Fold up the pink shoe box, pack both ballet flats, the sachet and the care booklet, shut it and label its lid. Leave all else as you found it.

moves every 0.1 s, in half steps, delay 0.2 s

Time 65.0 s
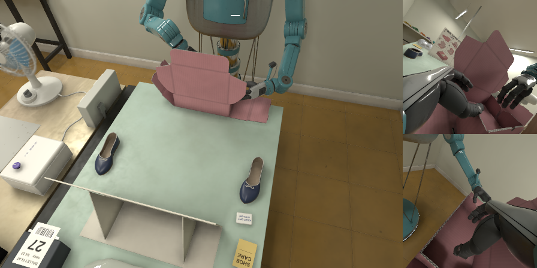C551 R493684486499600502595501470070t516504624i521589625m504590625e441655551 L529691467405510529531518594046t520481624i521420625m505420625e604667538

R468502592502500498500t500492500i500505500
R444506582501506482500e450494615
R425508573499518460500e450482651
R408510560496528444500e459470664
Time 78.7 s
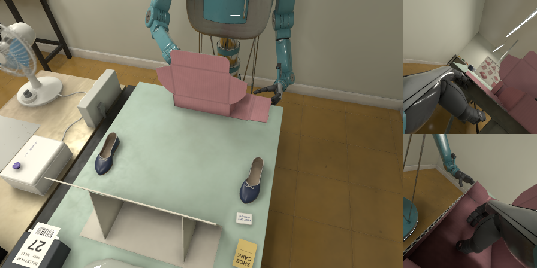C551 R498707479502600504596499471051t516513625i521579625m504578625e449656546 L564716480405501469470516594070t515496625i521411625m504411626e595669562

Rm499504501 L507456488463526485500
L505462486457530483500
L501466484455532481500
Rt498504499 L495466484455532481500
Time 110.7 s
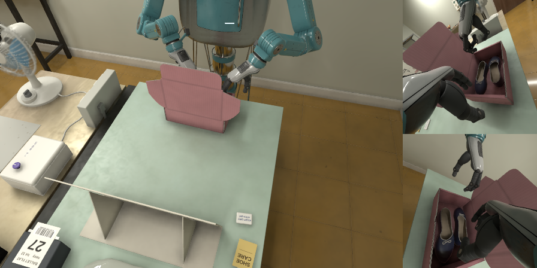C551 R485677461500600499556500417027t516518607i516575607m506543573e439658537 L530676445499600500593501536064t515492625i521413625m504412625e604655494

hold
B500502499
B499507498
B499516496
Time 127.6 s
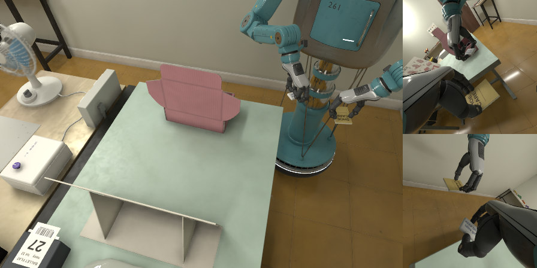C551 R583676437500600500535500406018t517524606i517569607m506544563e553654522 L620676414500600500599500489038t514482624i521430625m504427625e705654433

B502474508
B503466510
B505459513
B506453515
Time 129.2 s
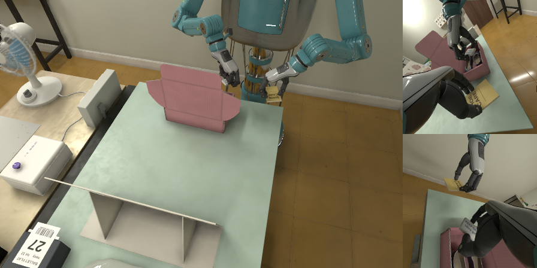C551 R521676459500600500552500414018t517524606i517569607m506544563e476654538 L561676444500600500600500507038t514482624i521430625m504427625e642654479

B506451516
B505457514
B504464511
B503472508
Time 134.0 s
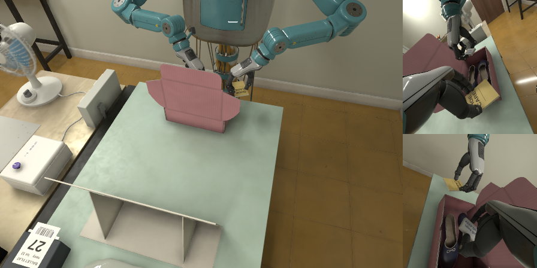C551 R492676462500600500560500420018t517524606i517569607m506544563e422633528 L534676452500600500598500518038t514482624i521430625m504427625e625623478

R460570435500488500500
R468586448498488500500
R480582469498490500500
R491564485498492500500
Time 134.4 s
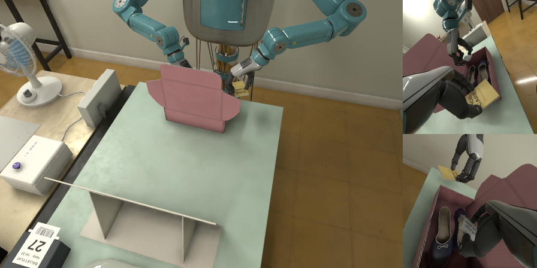C551 R486685453500600501565501424018t517524606i517569607m506544563e424634526 L534676452500600500598500518038t514482624i521430625m504427625e625624478

R498544496
R500528500
R500520500500500500500
R500518500t499502500i500496499
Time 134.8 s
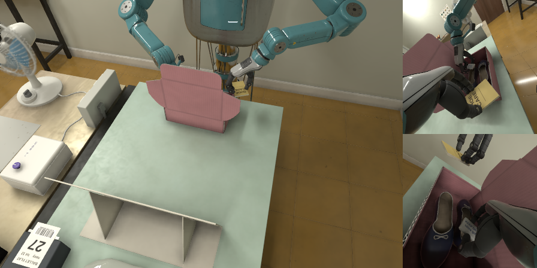C551 R484699449500600500569500428018t517524606i517569607m506544563e429638525 L534676452500600500598500518038t514482624i521430625m504427625e625624478

Rt500501500i500499500
Rt500499500i500501500
R500502500t500498500i500501500
Rt500497500i500502500
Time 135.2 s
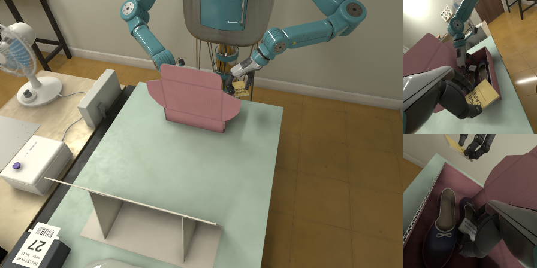C551 R484702449500600500569500428018t517524607i517569608m506544563e430639525 L534676452500600500598500518038t514482624i521430625m504427625e625624478

Rt500497500
Rt499495500i499504499m500500502
Rt498495501m500499506
Rt499496501m500499507
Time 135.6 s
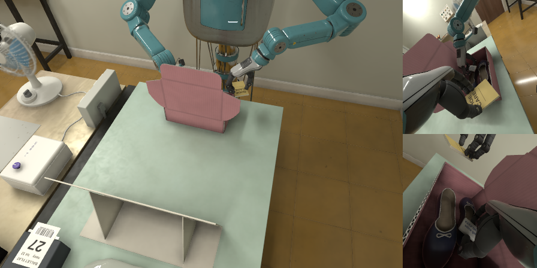C551 R484702449500600500569500428022t517521606i517572608m506544563e430639525 L534676452500600500598500518038t514482624i521430625m504427625e625624478

Rt500499500i500501500m500499507
R500496500t501501500m500500505
R500478500
R500456500t500499500i500502501
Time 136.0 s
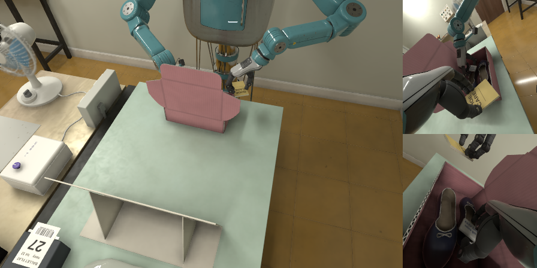C551 R484702449500600500569500428027t516517607i516575607m506543572e430639525 L534676452500600500598500518038t514482624i521430625m504427625e625624478

R496432506500496500500t500499500m500500501
R487418517500494500500e460462505
R463412540500492500500
R435420564502490500500
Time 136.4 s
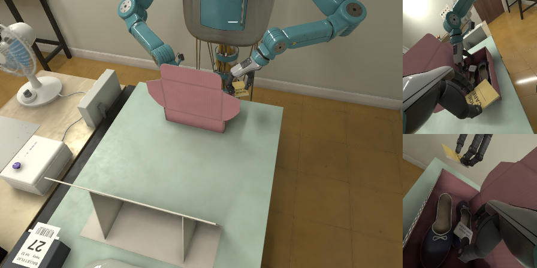C551 R483692449500600499570500429028t516517607i516577608m506543574e425634525 L534676452500600500598500518038t514482624i521430625m504427625e625624478

R412440580502490500500
R400460585502490500500
R398474587502490500500
R402478583502492498500
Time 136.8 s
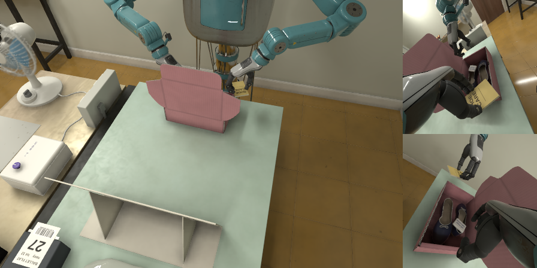C551 R469677463499600499574500433028t516517607i516577608m506543574e409626540 L533676452500600500598500518038t514482624i521430625m504427625e625624478

R426484561502494498500
R455492537502496500500
R481498515
hold
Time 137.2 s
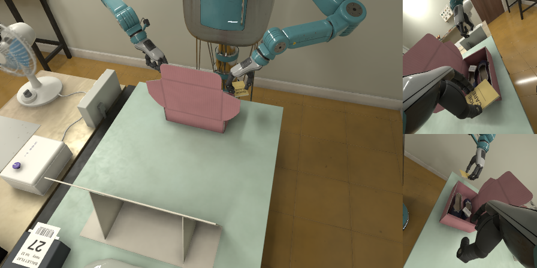C551 R452673477500600499578500437028t516517607i516577608m506543574e400620555 L533676452500600500598500518038t514482624i521430625m504427625e625624478

hold
R500500500
Rt500499503i499503505m500500504
Rt502491512i500512514m499503520
Rt500481516i502522515m498524541
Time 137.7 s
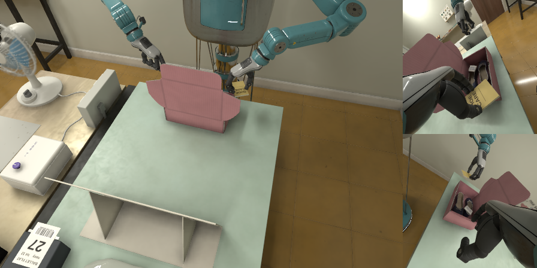C551 R450673478500600500578500437028t516517607i516577608m506543574e400619556 L534676452500600500598500518038t514482624i521430625m504427625e625624478

Rt497475512i504523509m498555544
Rt499482504i505513502m499552527
Rt499490500m500537508
Ri502501500m500517500
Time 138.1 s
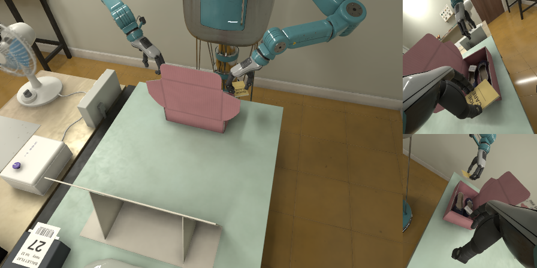C551 R450673478500600500578500437090t515492624i519605624m504590625e400619556 L534676452500600500598500518038t514482624i521430625m504427625e625624478

hold
hold
hold
R506490494500498500500t500505501i500495501m500498500 L458506499500508500500
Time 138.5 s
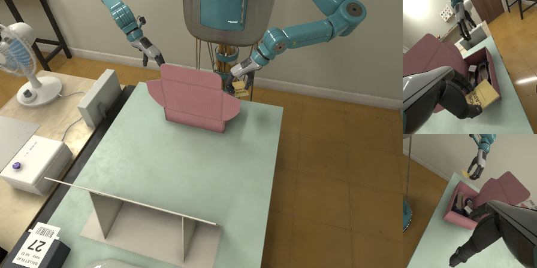C551 R450673478500600500578500437096t515488623i521606624m504606626e400619556 L534676452500600500598500518038t514482624i521430625m504427625e625624478

R513480487498496500500t500511501i500489501m500493500 L414512498500514500500e422520463
R517472481496488502500t500515501i500485501m500488500 L380518498500518500500
R519468481494478504500t500513500i500488500m500488500 L372522497500518500500
R525462480489468507500t500511500i500488500m500488500 L378536496500518502500
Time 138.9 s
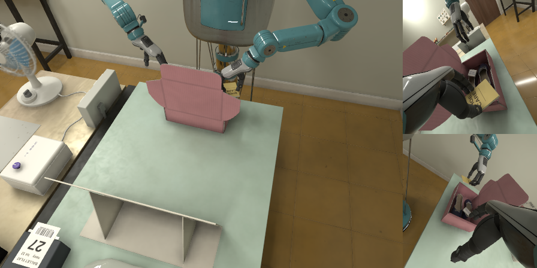C551 R452669476499600499580500441082t515499625i521594625m504599625e401619553 L519679451500600500600500510038t514482624i521430625m504427625e611627472

R528460478485460509500t500512500i500489500m500488500e509488459 L396550493498518502500
R528460478485456509500t500514500i500488500m500488500 L434562491498516502500
R528460478485454511500t500512500i500488500m500488500 L473564490500514502500
R528460478485454511500t500510500i500488500m500488500 L494554494500508502500
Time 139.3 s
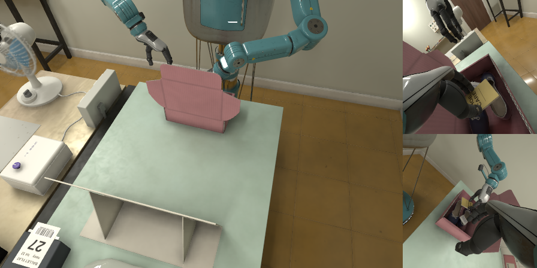C551 R458661471495599489593501464052t515515625i521579626m504583626e403617545 L498688450500600500600500497038t514482624i521430625m504427625e589633469

R530460478485454509500t500508500i500495500m500488500 L500538498i500511498
R528460476485454509500t500502500i500496500m500494500 L500522500t502487498i500505499m500503499
R526460476483456511500i500499500 L500504500t501500500i500493501m500494500
R526460476483456511500t500503499i500496499m500499499 L502482500t501509500i500486500m500489500
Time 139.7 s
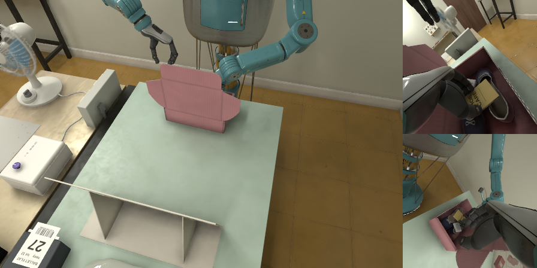C551 R463653466494597476600506497029t515525625i521569626m504569626e407615535 L497696449499600500600501493038t514482624i521430625m504427625e586636471

R526460476485454509500t500502500i500499500m500498500 L502458502500502500500t500499500i500497500m500499500
R526460476485454509500t500502500i500498500m500499500 L509430511500506502500e527468484
R526462476485456511500t500506499i500497499m500498499 L527414520502510504500t500495500
R526464474485456511500t499500500i500501500m500499500 L564422508501514508500m500502500
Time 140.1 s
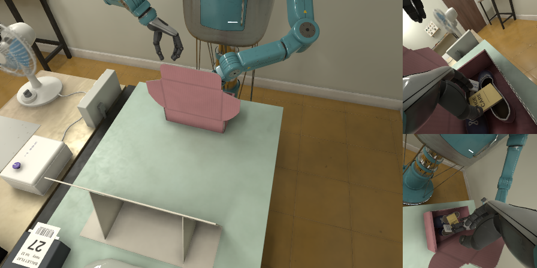C551 R469644461497593464595514528026t515526624i521566625m504568625e412612526 L498689450498600500600502491044t515483624i521424625m504423625e589633469

R524464472485456511500t500499500 L599444487503518510500
R524464470485454509500 L619478464503522510500
R524466468485454509500 L620510452503522510500
R521470463485454511500 L595540456503518510500
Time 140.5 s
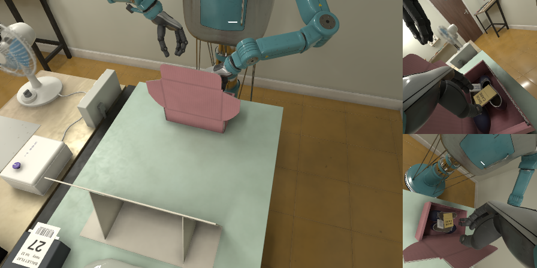C551 R474637456503589455583524551025t515527624i521567625m504567625e417608519 L512677449493600501598507481040t515481624i521426625m504425625e601628469

R517476459483456511500e541466463 L564552466503514508500
R511484457483456511500 L531540482
R505492456483456511500 L511518493500504500500
R503500458485454509500
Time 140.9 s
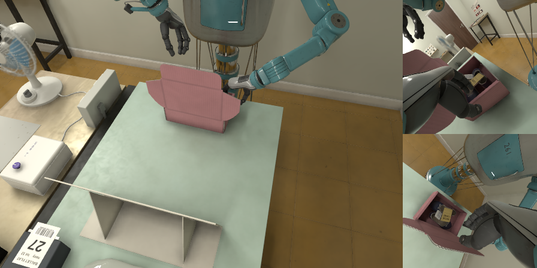C551 R478631447513584448560535572025t515527624i521567625m504567625e426603511 L529684442486599504594514470040t515481624i521426625m504425625e611630473

R501504460485456509500
R500506464487468507500
R500504470492480505500
R499504484
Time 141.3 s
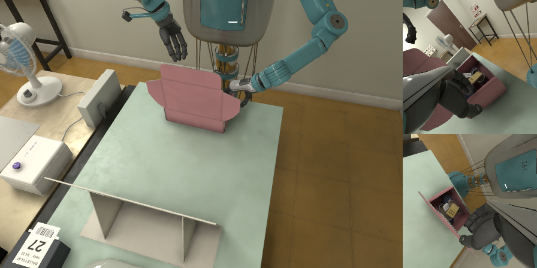C551 R479631438525580445531547583025t515527624i521567625m504567625e436598504 L530685441487599504594514469040t515481624i521426625m504425625e611631474

R498502494498498502500
hold
hold
hold
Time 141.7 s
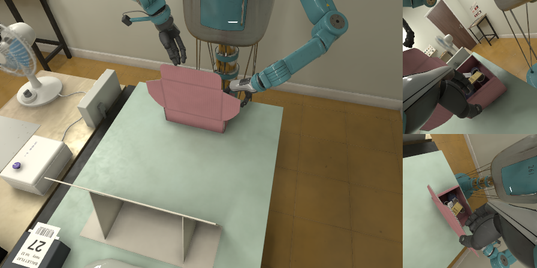C551 R479632436526579445527549583025t515527624i521567625m504567625e438597503 L530685441487599504594514469040t515481624i521426625m504425625e611631474

R500520500 L500514498
R500542500 L500526498
R500554500 L498530498
R502550500t500502500i500497500m500497500 L498524500
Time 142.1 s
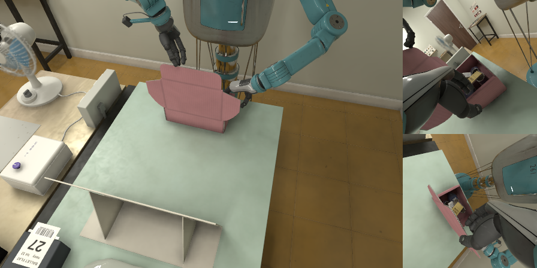C551 R479635436526579445527549583025t515527624i521567625m504567625e437598503 L530687441487599504594514469040t515481624i521426625m504425625e611631474

R502532502498500500500t500504500i500495500m500495500 L500516500
R502512504494500502500t500504500i500495500m500495500
R502502504492500503500t500504500i500495500m500495500
R502502504492500503500t500503500i500495500m500495500 Li501501500m500500501
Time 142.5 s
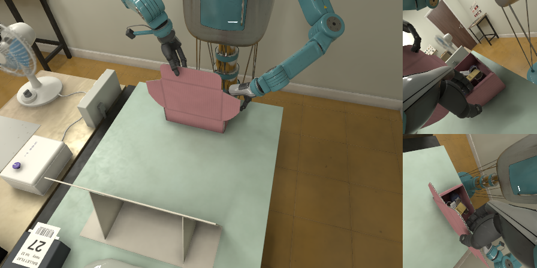C551 R479643436526578443527551582018t515530624i521563625m504563625e436604505 L529690441486599504594515469040t515481624i521425625m504426624e609633474

R502502506490500503500t500504500i500495500m500495500e479500511
R501502508488500503500t500504500i500495500m500495500
R503502510486500505500t500499500i500499500m500495500 Li500501501m500499502
R503504510486500505500m500494500
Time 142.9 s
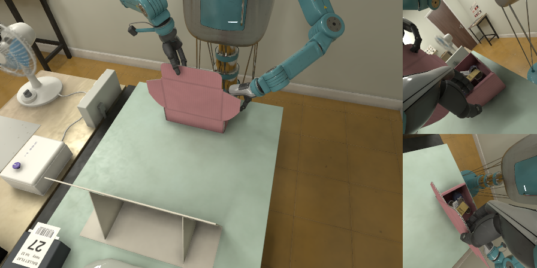C551 R480643437524574437525558578009t515533624i521558626m504557626e432605507 L529690441486599504594515469040t515481624i522425625m504426625e609633474

R503504508484500505500t500506498i500494498m500499499
R501504510484500505500t501518494i499488496m500497497
R503504512478500506500t503528490i499483493m501494496 Lm499502500
R505508516469500510500t503527490i498481492m501492496 Li499503499
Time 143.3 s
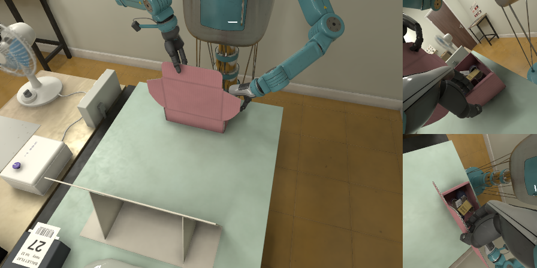C551 R480643439521567429523567571005t515535623i521556626m504553625e427606510 L529691441486599504594515469042t515481624i522424626m504424626e609633474

R504512522459500513500t503522491i498481491m501491495 Lm500502499
R506516526453500515500m500490495 Lm500503499
R506520524449500517500
R505524520447500516500t503521491 Li500503499
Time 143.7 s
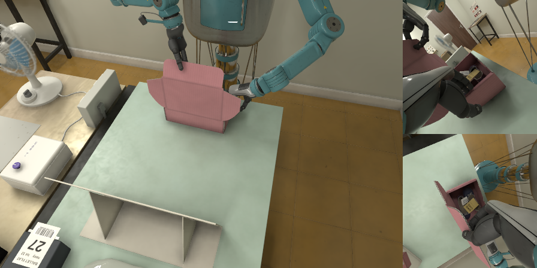C551 R481644442517552416517582555000t515539623i516554624m505554625e422609515 L529691441486599504594515469041t515481624i521425625m504424626e609633474

R505526516447500516500
R505528514447500514500 Li501503500m501503499
R503530510447500514500
R501532508447500516500 Lm501503499
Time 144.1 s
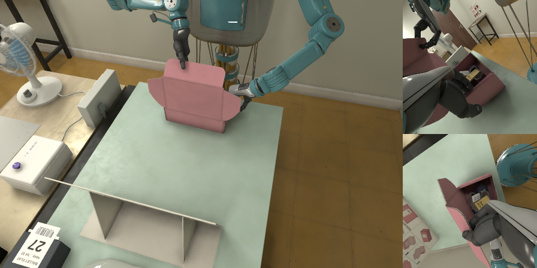C551 R482648446513521403506597522000t515539623i517553624m504552624e418616521 L529691441486599504594515469041t515481624i521425625m503425626e609633474

R500532504447502516500 Li500503500
R500532502449502517500
R498532500449500517500
R496534498449500519500 Li500504500m500503500
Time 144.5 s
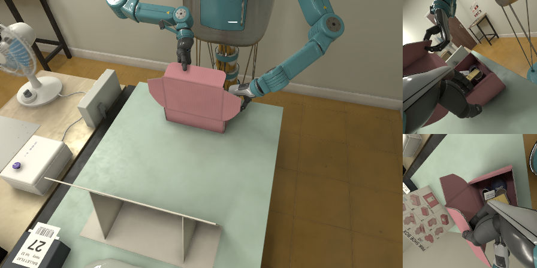C551 R483652448512485402495599485000t515539623i517553624m504552624e418628527 L529691441486599504594515469041t515481624i521425625m504425625e609633474

R496534494449500519500
R495532492451500517500t502517493i503487494m501495497
R496526494463500512500t500506498i501496499m500498499 Li500503499
R496518496479500507500t500499500i499501500m500501500
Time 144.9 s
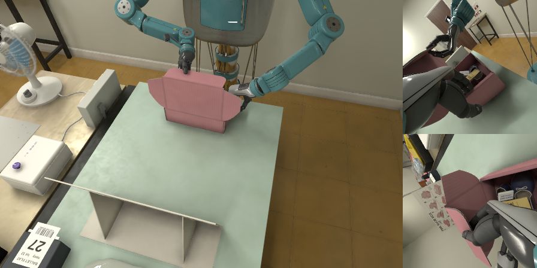C551 R483657447517450415483583447000t515538623i518553624m504552624e424641534 L529691441486599504594515469040t515481624i521426626m504426625e609633474

R498506504506502498500t500499500i499501500m500502500e496496498
R501498512531502492500t500500499i499502499m500503500e482480497 Lm500503499
R505488520545502487500t500500499i499503500m500503500e474470496 Li499503500
R508482529549500483500i499503500m500503500e476466492 L506502500
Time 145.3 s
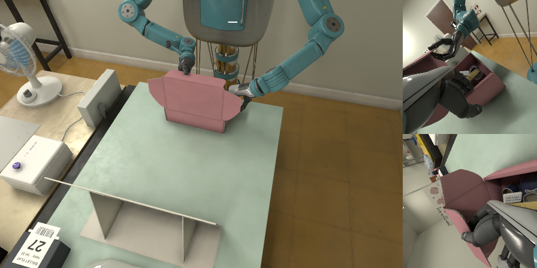C551 R483658448516450415483584448005t514533624i517554624m504553624e424642534 L529691441486599504594515469040t515481624i521426625m504426625e609633474

R512476535549500483500t501495500i500509501m500508501 L506492500
R515468541549500483500t501498500i501505501 L506478498t500497500i500501500m500501500
R517458547551500483500t501493500i502508501m500509501 L508462497t500495500i500499500m500499500
R511456549551500481500i502506501m500506501 L514454497498504502500
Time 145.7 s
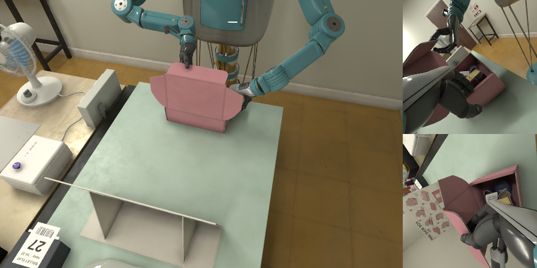C551 R485655454513477403492597476015t515529624i517560624m504559624e420636533 L529690441487599504594514469038t515481624i521427625m504427625e609633474

R481466539550500471500t501494501i503505501 L528446494487520511500t500496500e530474500
R448482527551504461500t500500501m500502500 L543440491477536520500i500503500m500502500e538474503
R422488523551506455500t500502501i502501500 L547432485470546526500t501489497i500510498m500505499
R408490524551506453500t500503500 L547430481468552526500t500499500i500504500m500504500
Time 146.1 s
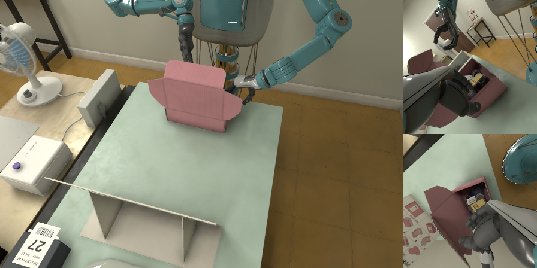C551 R484649463512511401509599512029t515523624i520567626m504566625e415627531 L534679439482598499590516460035t515475624i521426625m504426625e613629474

R398488521549506453500 L544428473468552528500i500503501m500504501
R395490515549508453500 L539430465468552528500t500499500i500501500m500501500
R396496501549508453500 L517444451466552528500t501486497i500509498m500504499
R399504485549508453500 L496462438466552528500t500501500i501500500m500501500
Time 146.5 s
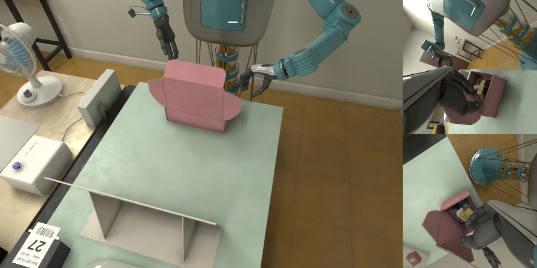C551 R462648469518545413543576548026t515526625i521567625m504567625e399612550 L543663434457590487562518423025t515472624i521433625m504431625e619623474

R415514458547506455500 L476482438468550526500t499506501
R436522435545506457500 L470496444470548524500i500496501m500500501
R461524431543506461500 L473504460477536518500
R474522438539506465500 L482504475485520509500
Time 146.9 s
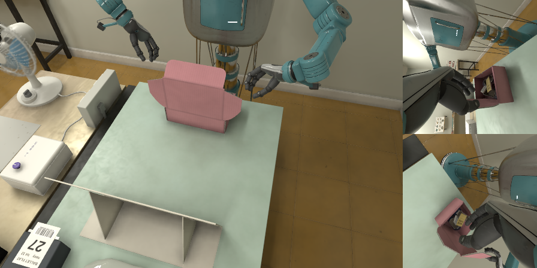C551 R447651465530563428562544565026t515526624i521567625m504567625e399611551 L540657423438577486532509406024t515471624i521434625m504432625e609621468

R482522445534504468500 L489504485492510503500
R485520451528504476500 L493502491
R489518459521504483500 L496502496
R494510478
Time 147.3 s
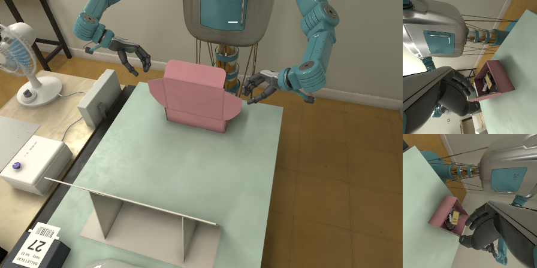C551 R442656452548570447571505570026t515526624i521567625m504567625e413615526 L536657418431571489517501401026t515474624i521433625m504433626e595618463

R499504492504502500500 L500500500500500500500
hold
hold
L500500500
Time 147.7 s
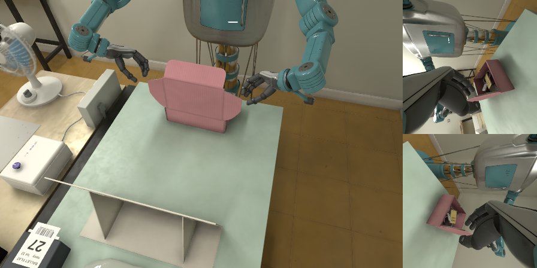C551 R441657449550571450572499570026t515526624i521567625m504567625e418615521 L536657418431571489517501401026t515474624i521433625m504433626e594618463

hold
hold
R512510497498500500500 L485514507498500502500
R524520494 L469530512496500502500
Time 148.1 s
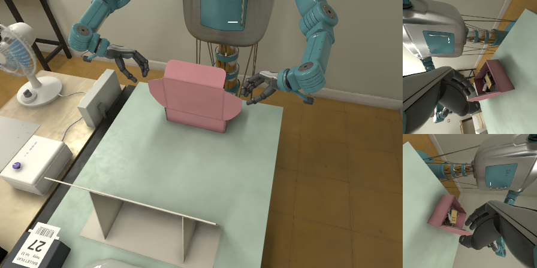C551 R441657449549571450572499569026t515526624i521567625m504567625e418615521 L536657418431571489517501401026t515474624i521433625m504433626e594618463

R533526492496500502500 L461538515494500502500
R533526492 L463534515494500502500t500498500i500502500m500503500
R533524492496500502500 L477522512t500496500i500505500m500506500
R531522492t500503500i500497500m500497500 Lt500496500
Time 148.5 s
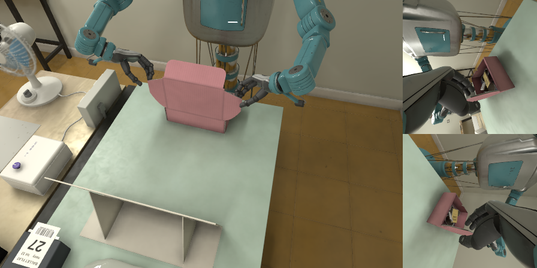C551 R446661447549571448572501569026t515526624i521567625m504567625e418617521 L530663420430570487517498401026t515474624i521433625m504433626e594621464

R520514495498500500500t500505500i500495500m500495500 Lt500496500i500505500m500506499
Rt500505500i500495500 L502500500t500497500i500505500m500506500
Rt500505500i500495500m500495500 Lt500497500i500505500m500505500
Rt500505500i500495500m500495500 L500500502t500496500i500505500m500505500
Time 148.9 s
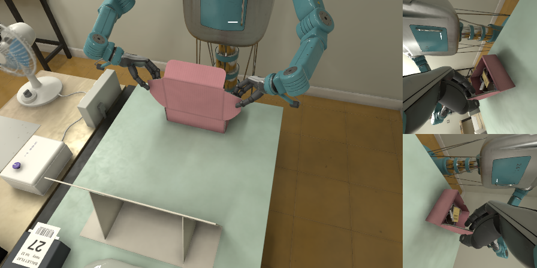C551 R451665446548570447572503569019t515529625i521564625m504564625e420620521 L528665421430570486517497401014t515469624i521439625m504440625e594623465

Rt500505500i500495500m500495500 Lt500496500i500505500m500506500e504494498
Rt499505500i500494500m500495500 Lt500501500i500505500m500500499
Rt499505500i500494500m500495500 Lt500499500m500502499
Rt500500499i500494500m501500500 Lt501488496i500506497m500505497
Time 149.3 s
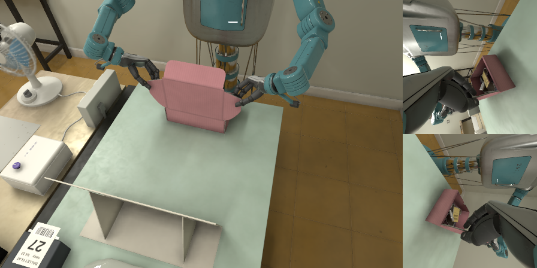C551 R451665446548570447572503569007t515535625i521557626m504558626e420620521 L528665421430570486517497401007t515467625i521446626m504445626e595623465

Rt501506498i500496498m501497498 Lt503478492i499511494m500509496
Rt502517494i499491496m501493497 Lt503473488i499514492m501511494
Rt503526489i499486492m500490495 Lt503476489m501512494
R500500502t503527488i499485492m500489495 Lt503476490
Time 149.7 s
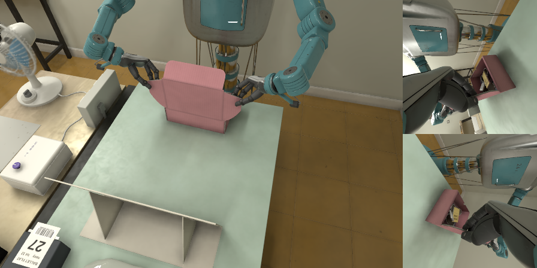C551 R451665446548570447572503569002t515538624i521552625m504557625e420620521 L528665421430570486517497401000t515462623i520450623m504445625e594623465

Ri498485492 L502500500500498500500
Ri495487494 L502500502
R500500502500502500500t504526488 L502498504500496500500
R502500504t506526488i500486493 L500500504
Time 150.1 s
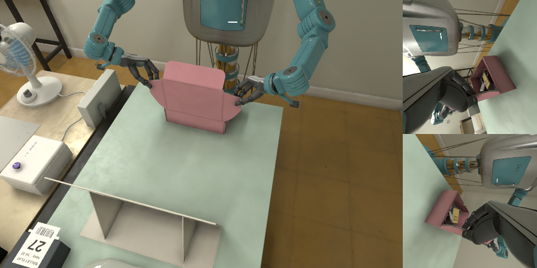C551 R451665446548570447572503570000t514539624i520550624m504556625e420620521 L528665422430570486517497402000t514462623i519450623m504446625e595623465

R502498504498504500500 L500500504500496500500
R502498504e487496511 L502500506500494500500
R502500504500504500500 L501500510500486500500
R502500504500506500500 L501500516500476502500
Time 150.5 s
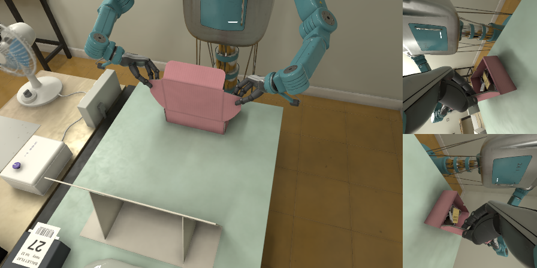C551 R451665447548570446573503568000t514539624i525549624m504556625e419621523 L529665422430570484519497402000t514462623i519450623m504446625e597624466

R505500508500514500500 L500502524500462502500
R509500513500524500500 L496500530500452502500
R517500519500538500500t506527488m501490495 L494500532502448502500
R521500521498548498500 L490500531502446502500
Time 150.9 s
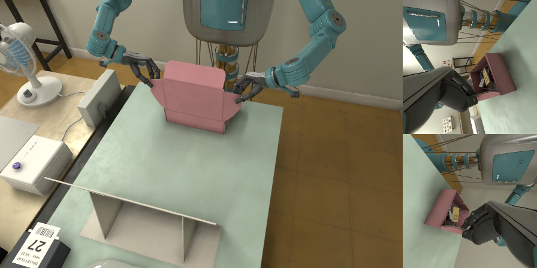C551 R452665449542570442579503561000t514539624i525549623m504556625e414621529 L529665426436570467543497410000t514462623i519451623m504446625e611629473

R525502522498552498500 L486500529500446502500e558498532
R527502520498552498500 L484500527500446502500
R527502516500554498500e472486550 L482500525500446504500
R527502512500554498500e478478533 L478500523502448504500
